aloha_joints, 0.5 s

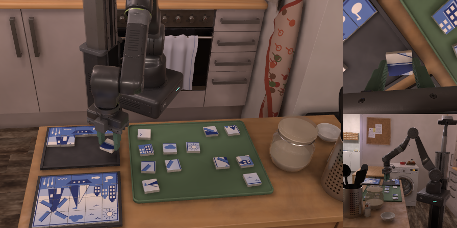R joints 69 38 89 -1 55 22, 171 -468 56, -2 3 -100, 100 0 -2, 41. Torso joints 490. Base. Camera 659 -1194 825, -30 74 -60, 91 41 6
[1.197, 0.671, 1.554, -0.009, 0.954, 0.381, 0.37, 0.490, 0.000, 0.000, 0.000]

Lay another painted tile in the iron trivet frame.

[1.365, 0.656, 1.617, -0.020, 0.919, 1.050, 0.33, 0.490, 0.000, 0.000, 0.000]
